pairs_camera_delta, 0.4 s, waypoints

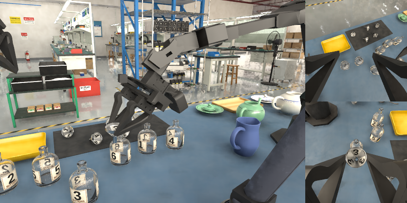R -72 53 406, -57 82 -6, -49 -29 82, 36. L -284 -57 359, 8 51 86, 100 -3 -7, 66. Camera 318, 1 -95 -30

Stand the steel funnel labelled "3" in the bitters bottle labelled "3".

R: position x=-32 y=+6 z=-13 rotation rx=-1.2 ry=+0.4 rz=-1.5 grip=-10 | L: position x=+0 y=+0 z=+0 rotation rx=-0.1 ry=+0.1 rz=+0.0
